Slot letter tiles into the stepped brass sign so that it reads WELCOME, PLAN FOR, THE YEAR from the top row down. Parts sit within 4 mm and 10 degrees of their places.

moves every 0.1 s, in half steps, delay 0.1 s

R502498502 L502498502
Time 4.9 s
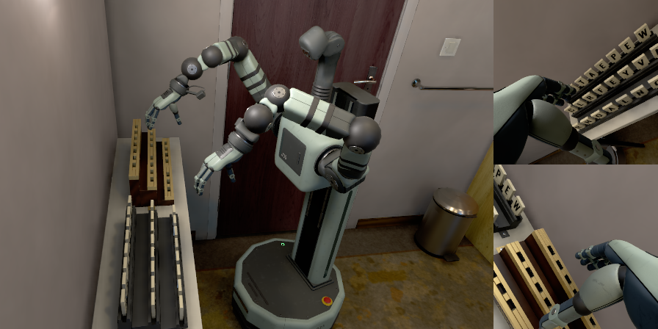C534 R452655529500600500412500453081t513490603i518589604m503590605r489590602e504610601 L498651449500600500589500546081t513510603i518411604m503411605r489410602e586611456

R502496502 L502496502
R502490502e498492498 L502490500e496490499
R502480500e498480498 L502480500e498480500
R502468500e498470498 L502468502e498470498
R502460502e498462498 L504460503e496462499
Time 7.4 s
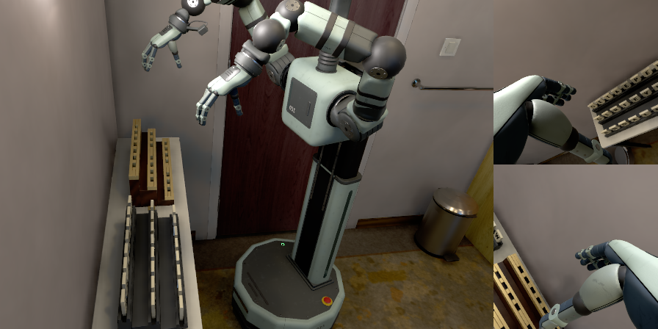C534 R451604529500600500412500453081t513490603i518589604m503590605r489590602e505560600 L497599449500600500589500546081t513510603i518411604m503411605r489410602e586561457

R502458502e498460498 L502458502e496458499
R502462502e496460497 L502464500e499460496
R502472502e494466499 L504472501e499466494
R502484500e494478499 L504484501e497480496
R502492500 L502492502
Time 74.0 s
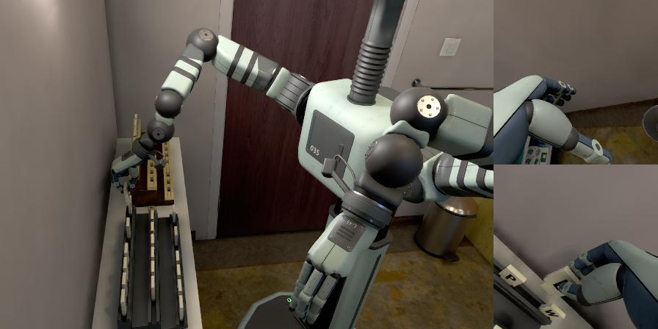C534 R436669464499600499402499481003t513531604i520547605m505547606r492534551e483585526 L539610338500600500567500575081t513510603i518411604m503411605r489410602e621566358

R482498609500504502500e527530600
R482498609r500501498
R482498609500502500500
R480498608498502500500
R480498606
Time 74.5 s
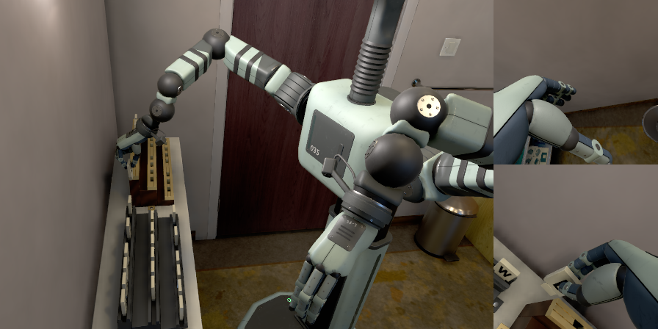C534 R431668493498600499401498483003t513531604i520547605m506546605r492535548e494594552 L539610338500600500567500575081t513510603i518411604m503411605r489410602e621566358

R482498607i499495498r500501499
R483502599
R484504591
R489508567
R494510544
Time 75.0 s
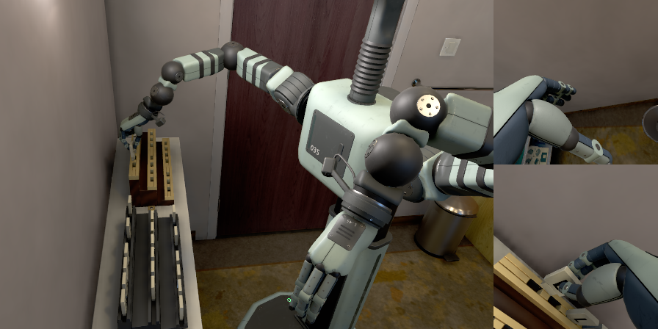C534 R426669519498600498401498484003t513531604i520547605m506546605r492536547e505608565 L539609338500600500567500575081t513510603i518411604m503411605r489410602e620566358

R499506520
R501500506
hold
hold
hold
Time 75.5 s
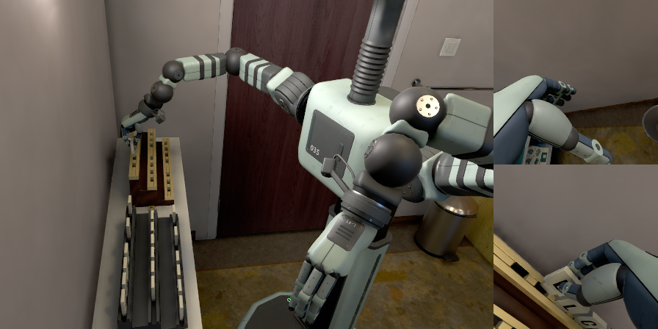C534 R425671523498600498401498484003t513531604i520547605m506546605r492536547e506610566 L539610338500600500567500575081t513510603i518411604m503411605r489410602e620566358

hold
R504498499
R504496497
hold
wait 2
R504500501499492504500
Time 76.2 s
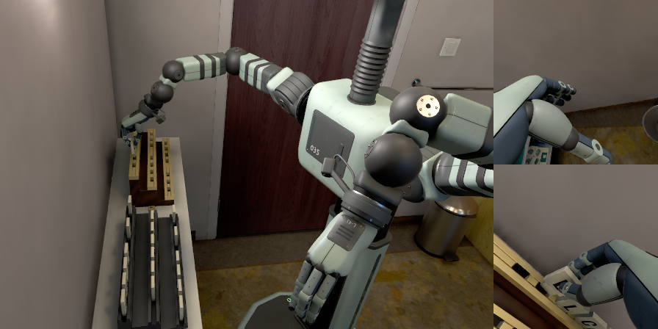C534 R425670522498600498401498484003t513531604i520547605m506546605r492536547e506610566 L539610338500600500567500575081t513510603i518411604m503411605r489410602e620566358

R506502501501486508500
R508504501501486508500
R506504501499490506500
R504506501499494504500
R504512499
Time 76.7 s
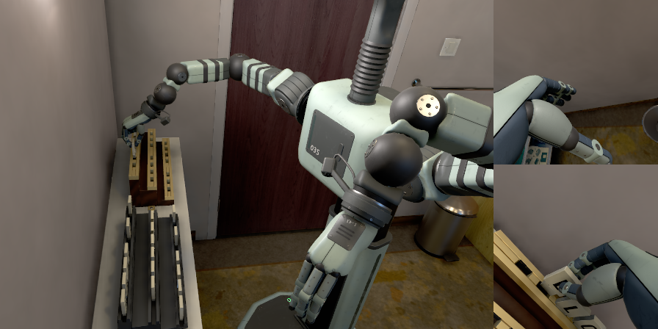C534 R426672522492600498404492475003t513531604i520547605m506546605r492536547e509616568 L539609338500600500567500575081t513510603i518411604m503411605r489410602e620566358

R504516499
R502518500
R502516502
R502512500
hold
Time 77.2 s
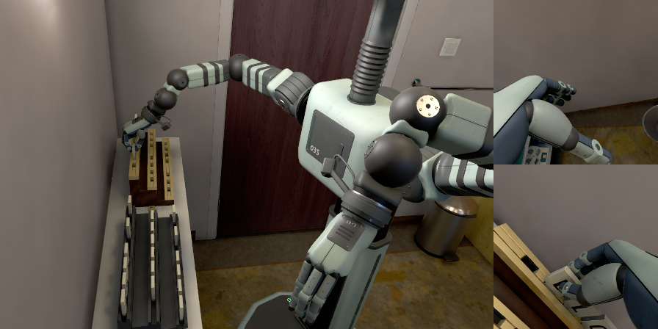C534 R426676522492600498404492475003t513531604i520547605m506546605r492536547e509616568 L539609338500600500567500575081t513510603i518411604m503411605r489410602e620566358

R504500501
R504500501
hold
Rt500508497i500497499m499496498
Rt500503499i500499499m500499499
Rt500499500i500501500m500501500
hold
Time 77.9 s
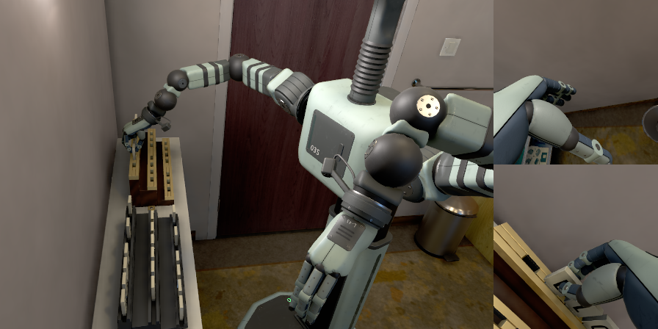C534 R426676522492600498404492475006t513529604i520548605m506547605r492536547e509616568 L539610338500600500567500575081t513510603i518411604m503411605r489410602e620566358

Rt500499500i500501500m500501500
Ri500501500m500501500
Rt500497500i500503500m500503500
Ri500503500m500503500
Ri500503500m500504500r500499502
Rm500503500r500499504
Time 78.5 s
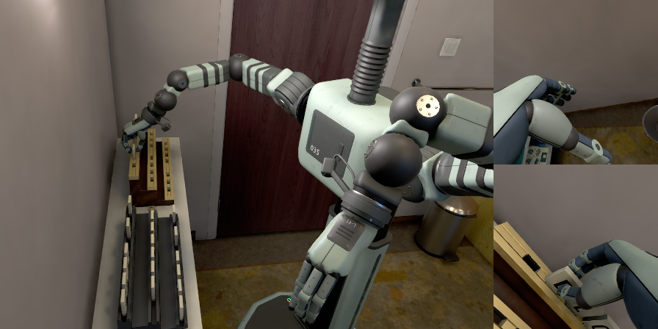C534 R426677522492600498404492475013t513526604i520552605m506551605r492535547e509616568 L539609338500600500567500575081t513510603i518411604m503411605r489410602e620566358

R502496500r500498505
R502484500r500499505
R502472498r500499504
R505468493r500500503
R506470483
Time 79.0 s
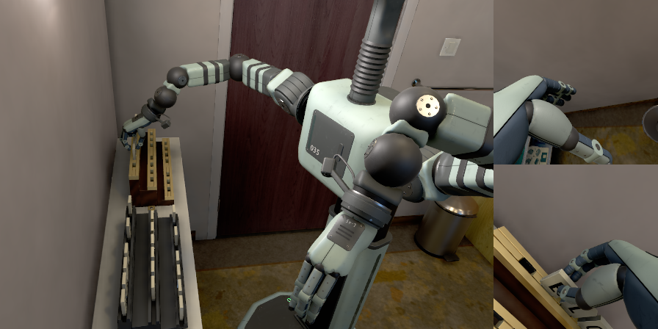C534 R426673522492600498404492475014t513526604i520552605m506553605r492533554e509616568 L539609338500600500567500575081t513510603i518411604m503411605r489410602e620566358

R509482459
R512498437500502498500t500498500i500503500m500502500
R515514419503504496500t500497500
R516520409503504494500m500502500
R519524404501504494500e434436419
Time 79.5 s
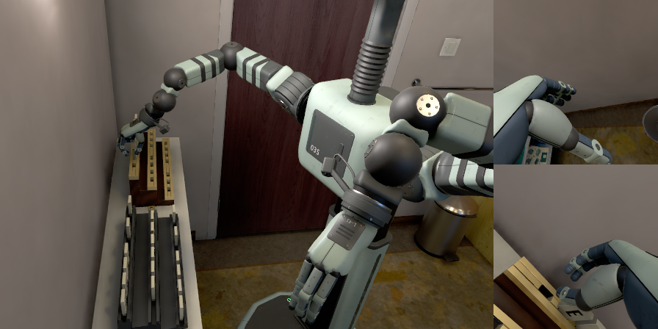C534 R428673505495600500403495476019t513524604i520555605m506555605r492534555e498600559 L539609338500600500567500575081t513510603i518411604m503411605r489410602e620566358

R521526404501506494500
R518528408501506494500
R518526408499504496500
R517528416498502498500
R516528425
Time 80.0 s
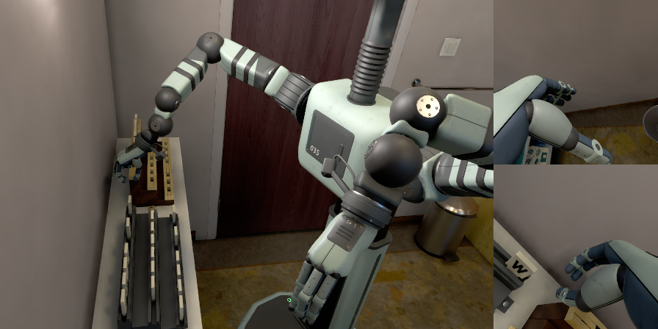C534 R433681480500600500402500480020t513523604i520555605m506555605r492534555e484592535 L539610338500600500567500575081t513510603i518411604m503411605r489410602e620566358

R511524447
R506518467
R504510486
hold
hold
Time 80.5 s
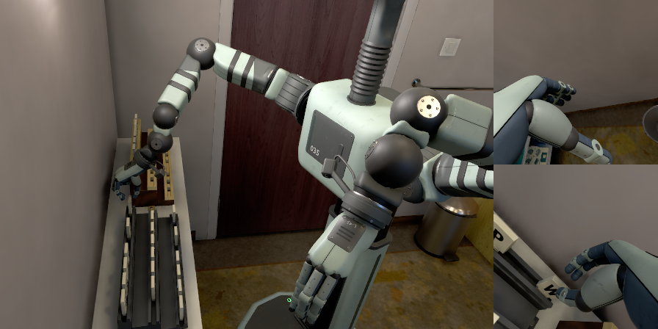C534 R434686471500600500402500480020t513523604i520555605m506555605r492534555e481593526 L539610338500600500567500575081t513510603i518411604m503411605r489410602e621566358

hold
R502500502
hold
R501504504
R499512508
R499522508
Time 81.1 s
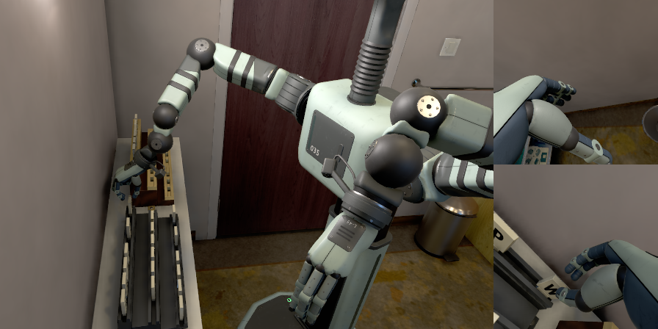C534 R434686472500600500402500480020t513523604i520555605m506555605r492534555e481594526 L539610338500600500567500575081t513510603i518411604m503411605r489410602e621566358

R499526504t500504499i500499500m500497499
R502524502t500501500m500498500
R502518500t500504500i500496500m500495500
R502510500i500496500m500496500
Ri500496500m500495500
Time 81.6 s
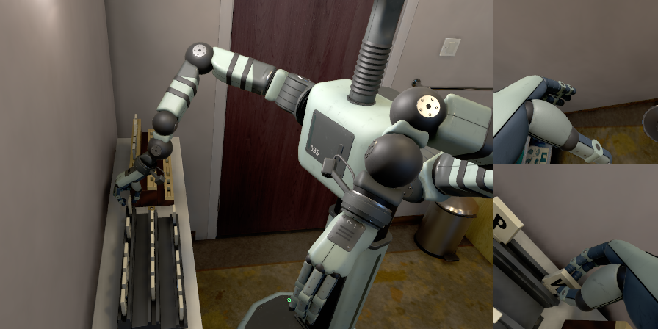C534 R434693472500600500402500480014t513526604i520553605m506552605r492534555e480597525 L539610338500600500567500575081t513510603i518411604m503411605r489410602e621566358

Rt500503500i500496500m500495500
R502498502i500496500m500495500
R502492502t500503500i500495500m500495500
R502478502t500499500i500495500m500499500e501498506
R502456502i500495500
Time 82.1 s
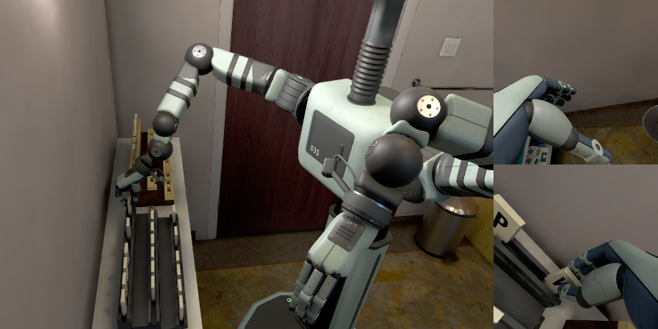C534 R434692472500600500402500480006t513528604i520547605m506546606r492534555e480596526 L539610338500600500567500575081t513510603i518411604m503411605r489410602e621566358

R501436506t500504499i499499499m499497498
R499422520t501510498i499499499m499495498r500500499
R497418540500500502500t501514496i499498498m499494497r500500497
R492430563i499496498
R489450583497500504500i499494498m500493497
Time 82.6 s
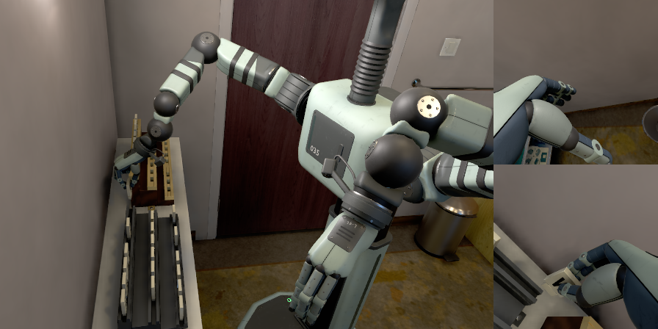C534 R433674478499600499402499480004t513530604i520546605m505545605r492534553e486589538 L539610338500600500567500575081t513510603i518411604m503411605r489410602e621566358

R488470595497500504500r500500498
R485486599r500500498e547544587
R486496595500500502500r500500498
R489502587
R491506569r500500498
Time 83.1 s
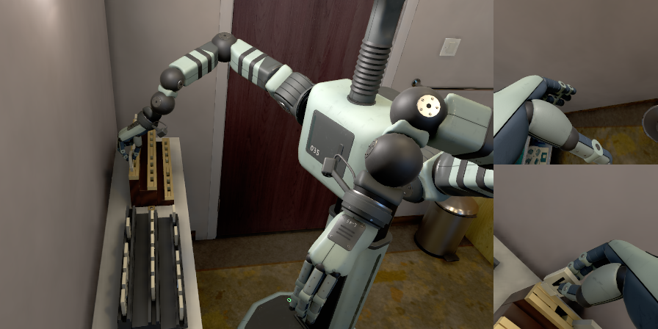C534 R429669503496600498402496480003t513529604i520546605m506545606r492534550e499600560 L539609338500600500567500575081t513510603i518411604m503411605r489410602e620566358

R496510548
R499508526
R501504510r500501499
hold
hold
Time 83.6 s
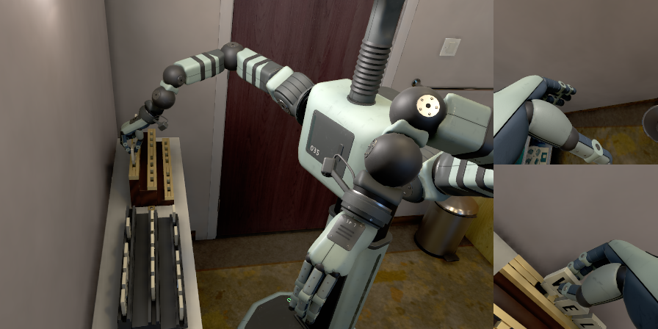C534 R427671512496600498402496480003t513529604i520546605m506545606r492534548e502605563 L539610338500600500567500575081t513510603i518411604m503411605r489410602e620566358

hold
R504500499500494502500r500501499
R504504497502490502500
R504510499502492500500
R502514500
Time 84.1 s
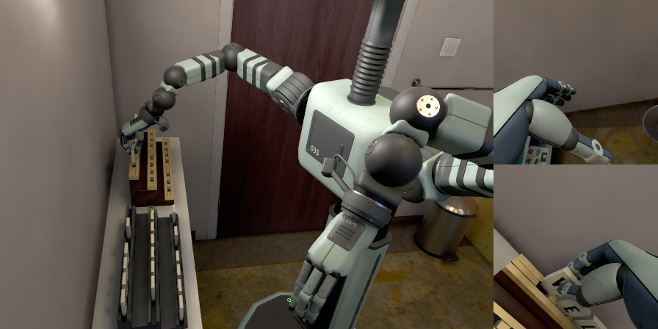C534 R428672511495600499403495475003t513529604i520546605m506545606r492536547e503606564 L539609338500600500567500575081t513510603i518411604m503411605r489410602e620566359

R502516500
R502516500
R504516501
R504512501
R504506501
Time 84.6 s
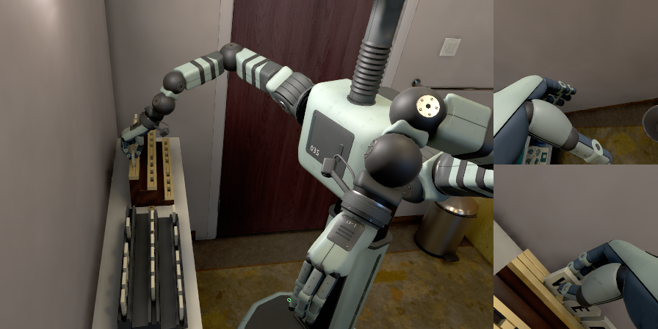C534 R428676511496600499403496475003t513529604i520546605m506545606r492536547e502606563 L539610338500600500567500575081t513510603i518411604m503411605r489410602e620566359

R502500500
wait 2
Rt500506498i499498499m499497498
Rt501500500i500500501m500499500
Rt500499500i500501500m500501500
hold
Rt500499500i500501499m500501500
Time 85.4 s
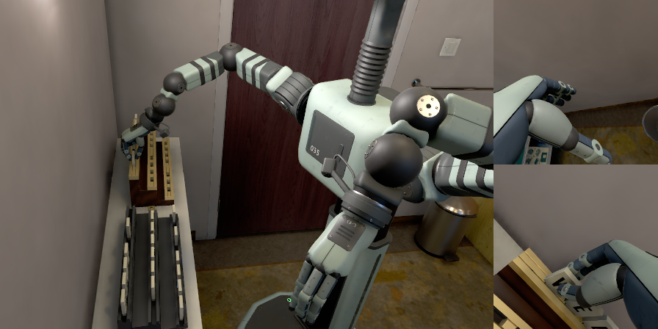C534 R428677511496600499403496475006t513527605i520547606m506546606r492536547e502605563 L539610338500600500567500575081t513510603i518411604m503411605r489410602e620566359

Ri500502500m500502500
Rt500496500i500505500m500505500
Ri500504500m500504500
Rt500498500i500504500m500505500r500499504
Rt500501500r500498505
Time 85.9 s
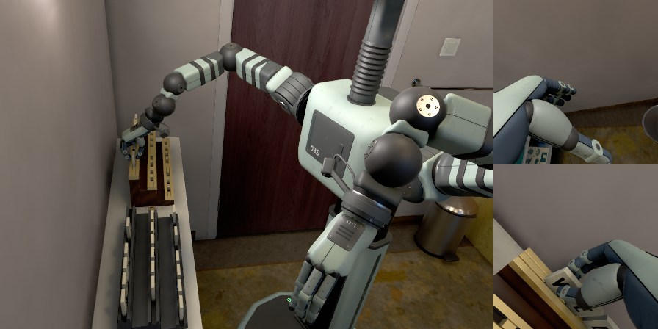C534 R428677511496600499403496475014t513524605i520551605m506551606r492536547e502606563 L539610338500600500567500575081t513510603i518411604m503411605r489410602e620566359

R502490500r500498505
R502476500r500499504
R505468495r500500503
R508468485
R517476466
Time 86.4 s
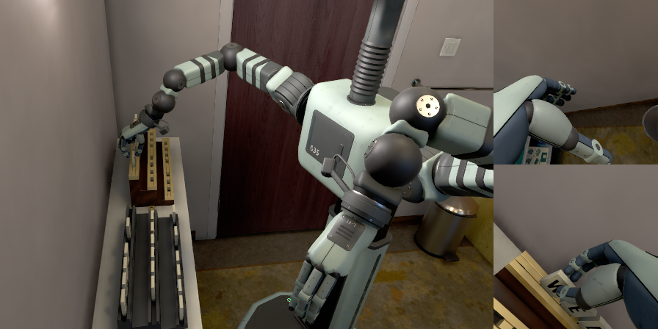C534 R428672511496600499403496475015t513525605i520553605m506553606r492534554e502605563 L539609338500600500567500575081t513510603i518411604m503411605r489410602e620566359

R526490439r500500501
R533504418t500498500i500503500m500502500
R536512408
R537514404500502500500i500502500
R539518402e448462406
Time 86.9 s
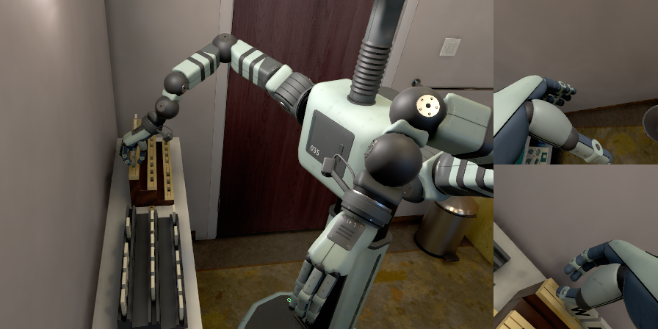C534 R435672492496600499403496475019t513524605i520555605m506555606r492534555e492592549 L539610338500600500567500575081t513510603i518411604m503411605r489410602e620566358

R539518400500502498500e449474396
R539518402500504498500
R539518402500504498500
R539520404500504498500
R537518404
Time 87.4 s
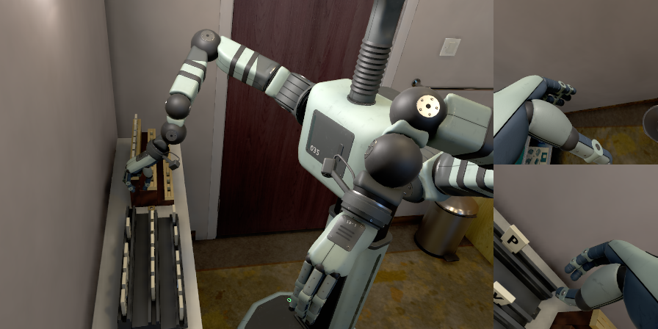C534 R444678465498600500403498478019t513523605i520556605m506555606r492534555e481587520 L539610338500600500567500575081t513510603i518411604m503411605r489410602e620566358

R537518402500502498500
R539518402500502498500
R539518404e504522392
R537520404500502500500e512526397
R537520406e517532399
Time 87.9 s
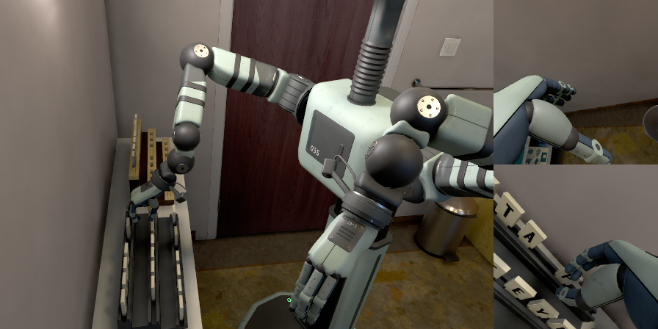C534 R454683439499600500402500479019t513523605i520556605m506555606r492534555e481591491 L539610338500600500567500575081t513510603i518411604m503411605r489410602e621566358

R536520408
R533522416
R527522431
R518520454498500500500
R509514477
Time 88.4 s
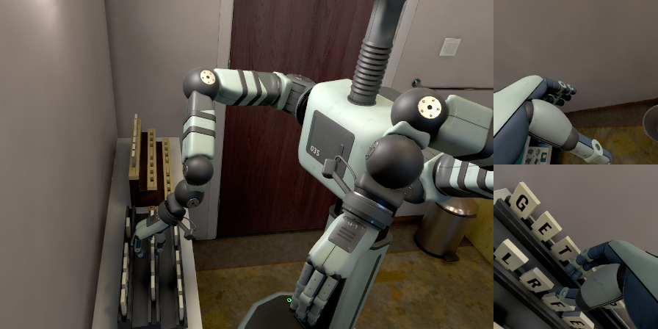C534 R463690417500600501402500480019t513523605i520556605m506555606r492534555e487598471 L539610338500600500567500575081t513510603i518411604m503411605r489410602e621566358

R505508495
hold
hold
hold
hold
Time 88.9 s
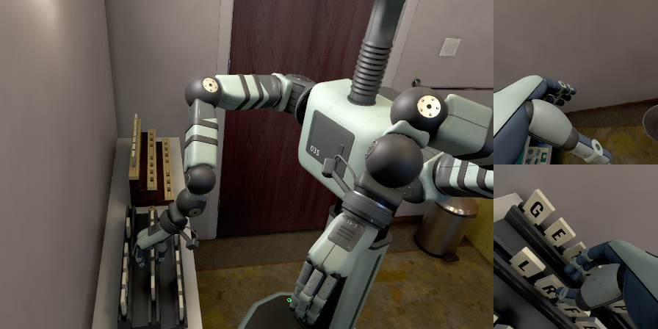C534 R463691415500600500402500480019t513523605i520556605m506555606r492534555e487599470 L539610338500600500567500575081t513510603i518411604m503411605r489410602e621566358

R500498502
R497498504
R497498506
hold
hold
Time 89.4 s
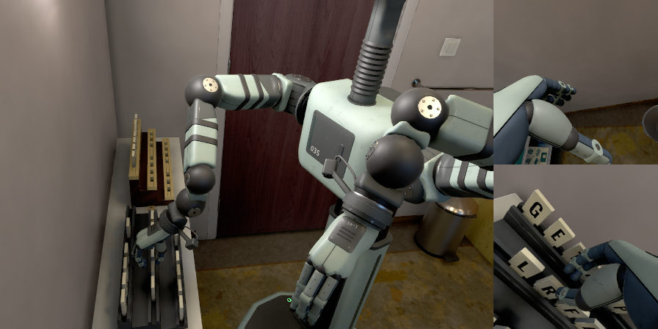C534 R463691415500600500402500480019t513523605i520556605m506555606r492534555e487599470 L539610338500600500567500575081t513510603i518411604m503411605r489410602e621566358

hold
R504508503
R506518503t500502500i500498500m499498500
R504526503t500505499m499497499
R502528502t500502500
R499522504t500504500i500496500m500495500
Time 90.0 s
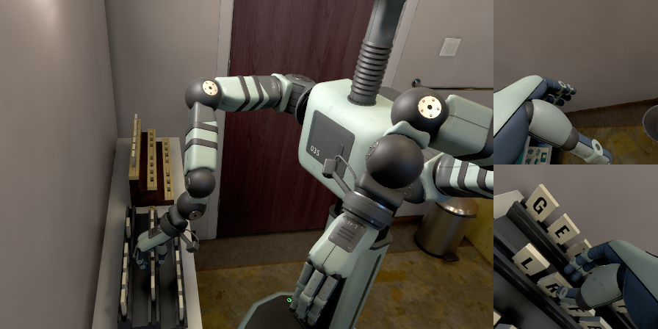C534 R463695415500600500402500480015t513526604i520554605m505553605r492534555e487602469 L539610338500600500567500575081t513510603i518411604m503411605r489410602e621566358

R499514504t500503500i500495500
Rt500504500i500495500m500495500
R502502502t500504500i500494500m500495500
Rt499504500i500494500m500495500
R502496502t500501500i500496500m500499500
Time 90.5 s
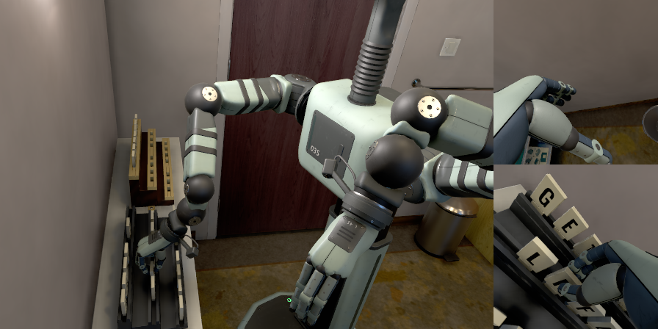C534 R463698415500600500402500480005t513529605i521548606m505547606r492534555e487604468 L539610338500600500567500575081t513510603i518411604m503411605r489410602e621566358

R502482502t500506498i499498499m500498498
R499464504t501511496i498497498m500496497r500500498
R499436508t502513495i498496497m500495497
R498414514r500500497
R496410530t501511496i499493497m499494497e491442541
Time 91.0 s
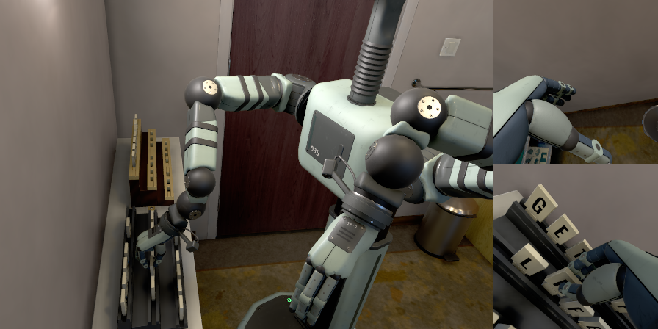C534 R463689416500600500402500480003t513531604i520547605m505547605r492534554e487595472 L539610338500600500567500575081t513510603i518411604m503411605r489410602e621566358

R492422549i499493498r500500498
R484452575r500500498
R480480594
R478498606r500500498
R478502610
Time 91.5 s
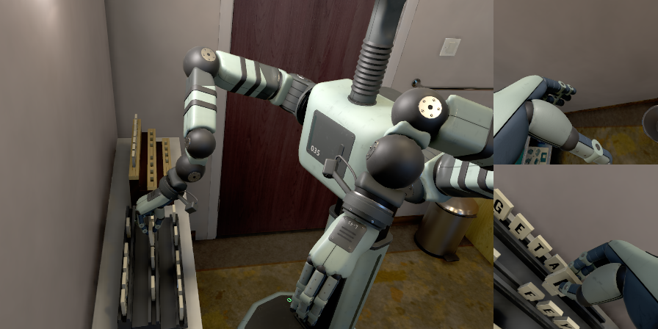C534 R459675433500600500402499480003t513531604i520547606m505547605r492534551e482585492 L539610338500600500567500575081t513510603i518411604m503411605r489410602e621566358

R477504612r500500498e484506609
R478502610
R477502612
R478502610r500501499
R479502610
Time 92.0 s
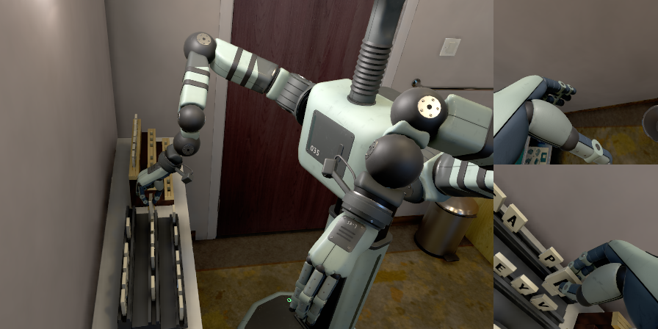C534 R453676462499600500402499480003t513531604i520547606m505547605r492534548e482586523 L539610338500600500567500575081t513510603i518411604m503411605r489410602e621566358

R478502610
R478502610500500502500e547548633
R478502610r500501499
R478502610500500502500
R478502608
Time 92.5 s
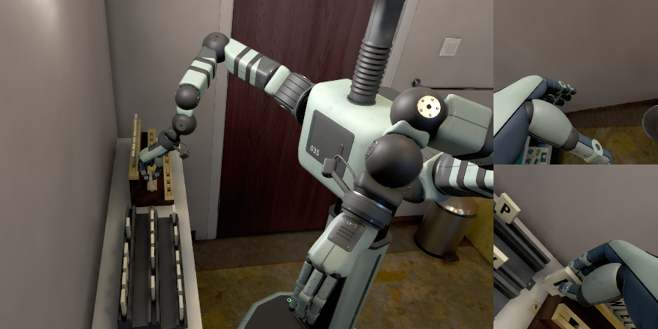C534 R447677490498600500402498480003t513531604i520547606m505547605r492535547e496599556 L539610338500600500567500575081t513510603i518411604m503411605r489410602e621566358

R480504608498500502500
R480504608
R480504606
R478502608
R478502608
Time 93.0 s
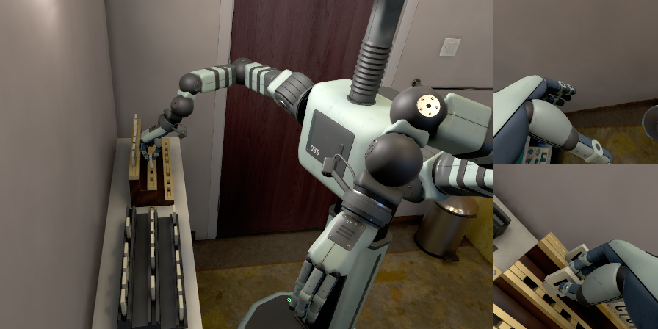C534 R441677519497600498402497481003t513531604i520547606m505547605r492536547e517625572 L539609338500600500567500575081t513510603i518411604m503411605r489410602e620566358

R478502608500498502500
R478502610
R478502610
R478502608
R478500608
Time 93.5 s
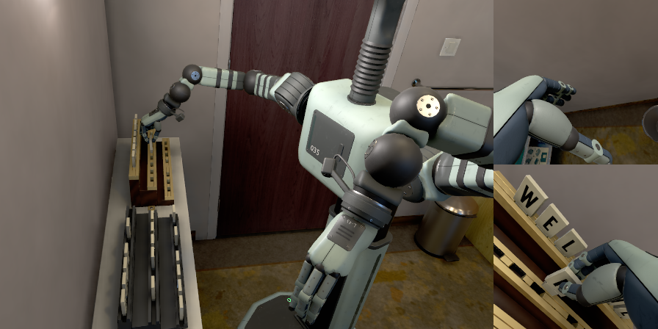C534 R434678548497600498402496480003t513531604i520547606m505547605r492536547e524629574 L539609338500600500567500575081t513510603i518411604m503411605r489410602e620566358

R478500608
R478500606
R479504602
R480508592
R487510571
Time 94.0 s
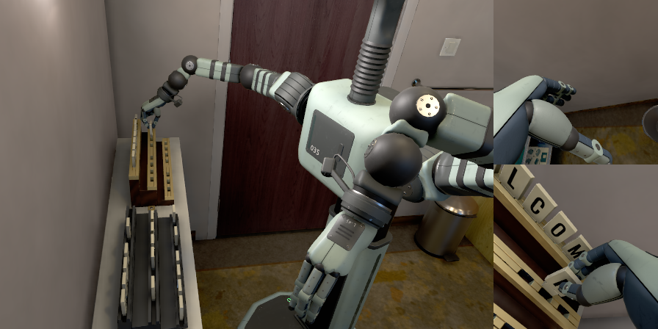C534 R428680576496600498402496479003t513531604i520547606m505547605r492536547e517622572 L539609338500600500567500575081t513510603i518411604m503411605r489410602e620566358

R492510547
R499506522
hold
R504498501
hold
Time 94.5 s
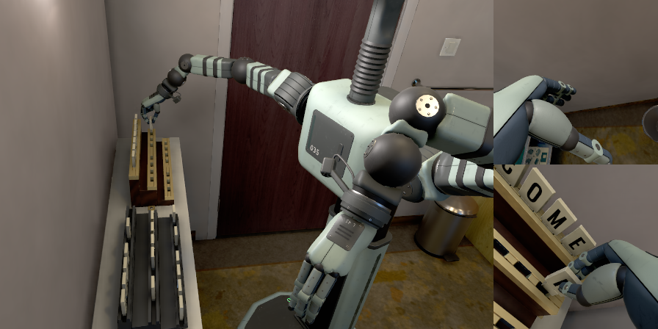C534 R426682584496600498402496480003t513531604i520547606m505547605r492536547e514619571 L539609338500600500567500575081t513510603i518411604m503411605r489410602e620566358

hold
hold
hold
R504496497
Rt500511497m500494498r500501500
R504496497
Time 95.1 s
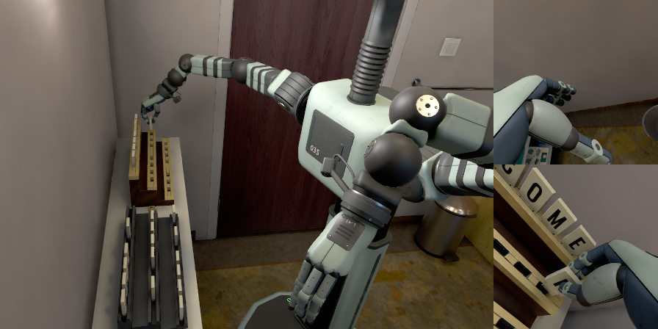C534 R426682584496600498402496480003t513531604i520547605m505547605r492536547e514619571 L539609338500600500567500575081t513510603i518411604m503411605r489410602e620566358

hold
R504498499
hold
R504500501502498500500
R502504498504496501500
R502510498506496501500
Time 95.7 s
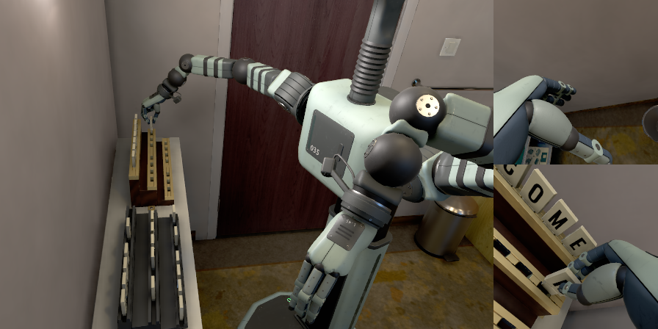C534 R427682584496600499402496479003t512531605i520547605m505546606r492537547e514619571 L539609338500600500567500575081t513510603i518411604m503411605r489410602e620566358

R502512498
R504514501
R502516500
R502516500
R502512498
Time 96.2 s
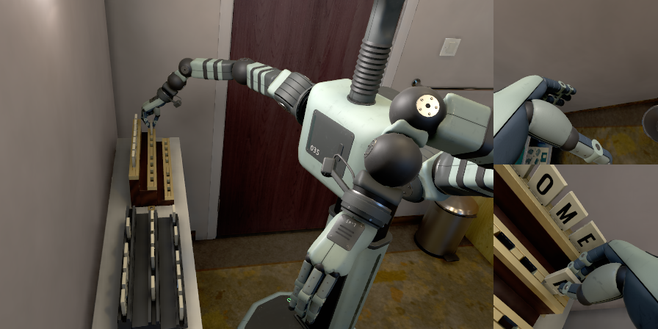C534 R426686584496600501403497477003t512531605i520547605m505546606r492537547e514620571 L539609338500600500567500575081t513510603i518411604m503411605r489410602e620566358

R502508498
hold
hold
hold
hold
